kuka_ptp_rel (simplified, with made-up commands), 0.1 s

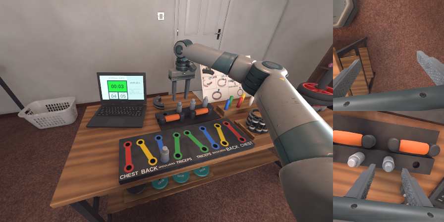R joints 99 33 -88 69 94 -98 34, 733 -267 123, 0 0 -100, -5 100 0, 60. L joints 12 111 2 107 114 -97 17, 401 571 223, 0 0 -100, 0 100 0, 128. Torso joints 498. Base. Head -15 36. Camera 139 -22 499, 78 -22 -59, -27 -96 0

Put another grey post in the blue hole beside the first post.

R: PTP_REL {A1 -0.19, A2 0.00, A3 -0.04, A4 0.00, A5 -0.10, A6 0.18, A7 -0.02}
